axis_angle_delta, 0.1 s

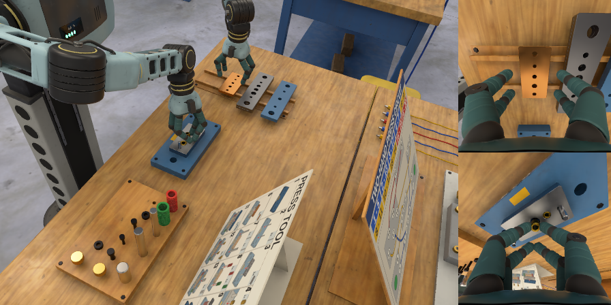R 431 -6 63, 23 -17 -96, 56 83 -1, 9, tips 19 -11 131, 19 14 131, -19 6 129, -19 -8 129. L 418 314 62, 0 0 -100, 100 0 0, 66, tips 19 41 131, 19 -41 132, -19 -41 131, -19 41 131. Camera 791 -629 803, -24 62 -74, 90 43 7

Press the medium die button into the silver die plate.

right position: -0.3 0.0 -0.3; rotation: -0.70 0.71 0.00 0.1; gripper: 0.0; thumb: 0.0 0.5 -0.2; index: 0.0 -0.8 -0.3; middle: 0.0 -0.2 -0.1; ring: 0.0 0.2 -0.1
left position: 0.0 0.0 0.0; gripper: 6.7; thumb: 0.0 0.0 0.0; index: 0.0 0.0 0.0; middle: 0.0 0.0 0.0; ring: 0.0 0.0 0.0
